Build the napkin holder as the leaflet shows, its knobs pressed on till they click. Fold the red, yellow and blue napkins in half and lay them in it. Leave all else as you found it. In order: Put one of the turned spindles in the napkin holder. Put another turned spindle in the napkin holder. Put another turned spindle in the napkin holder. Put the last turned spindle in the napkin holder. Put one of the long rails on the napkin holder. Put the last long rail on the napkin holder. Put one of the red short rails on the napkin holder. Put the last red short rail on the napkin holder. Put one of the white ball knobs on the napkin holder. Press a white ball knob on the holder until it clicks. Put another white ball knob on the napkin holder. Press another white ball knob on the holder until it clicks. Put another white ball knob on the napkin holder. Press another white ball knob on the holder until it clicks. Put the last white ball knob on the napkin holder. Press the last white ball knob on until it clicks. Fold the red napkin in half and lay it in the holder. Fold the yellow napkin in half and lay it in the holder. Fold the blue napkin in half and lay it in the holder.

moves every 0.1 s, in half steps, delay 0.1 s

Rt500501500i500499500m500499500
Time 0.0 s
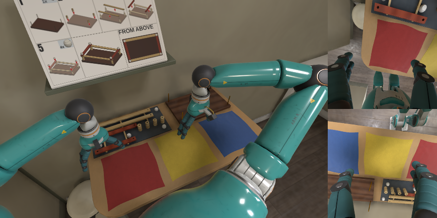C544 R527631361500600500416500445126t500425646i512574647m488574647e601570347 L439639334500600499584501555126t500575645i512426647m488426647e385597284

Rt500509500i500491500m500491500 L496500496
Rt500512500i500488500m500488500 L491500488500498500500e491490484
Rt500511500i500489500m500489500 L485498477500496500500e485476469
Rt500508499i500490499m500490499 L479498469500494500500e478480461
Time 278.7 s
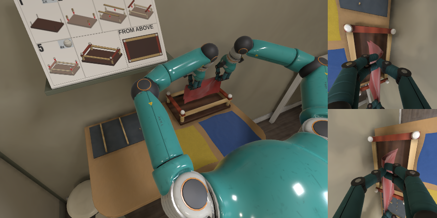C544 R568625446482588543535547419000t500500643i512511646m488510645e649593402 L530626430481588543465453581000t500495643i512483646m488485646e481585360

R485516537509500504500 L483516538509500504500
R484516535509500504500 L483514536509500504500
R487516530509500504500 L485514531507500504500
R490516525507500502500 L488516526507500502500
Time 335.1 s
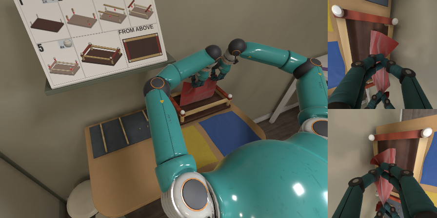C544 R565629450481589542536546419000t500492646i512504648m488504648e645595404 L536630437481589542464454581000t500506646i512496648m488495647e491586363

R493464514516500506500e505494497 L495466514514500507500
R494470516514500507500e503494497 L494468516514500507500
R494478516512500505500e503494497 L492476517514500505500
R494480516512500505500e498498501 L492480517512500505500
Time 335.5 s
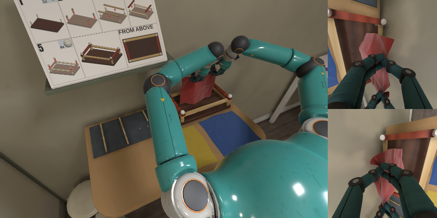C544 R564622454477582552533557425000t500493646i512504648m488504648e647593403 L535623440477582552467443575000t500506646i512496648m488495648e491582362

R492488519512500505500e500500500 L492488517512500505500
R491498521511500503500 L491496519510500506500
R492500523511500503500 L489500521509500504500
R490500523509500504500 L490498523511500503500
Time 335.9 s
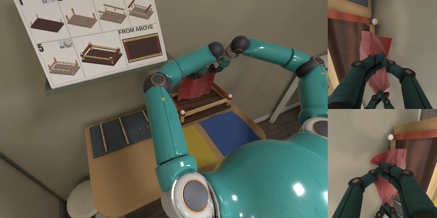C544 R562620458474577559531564430000t500493646i512504648m488504648e646593404 L533621445474577558469436571000t500506646i512496648m488495648e491582362

R491502521509500504500 L489500521509498504500
R492502519509500504500 L492502519507500504500
R493500514 L495502514507500502500
R496500509505500503500 L496502509504500501500
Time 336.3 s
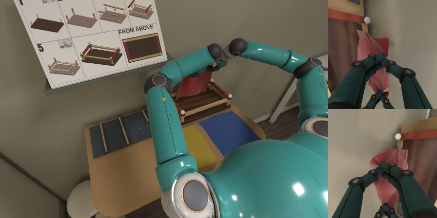C544 R560620462473573563530568433000t500493646i512504648m488504648e646594404 L531621449472573562470432567000t500506646i512496648m488495648e492582362

R497500505 L497500505502500501500
R501500502
hold
L500500500
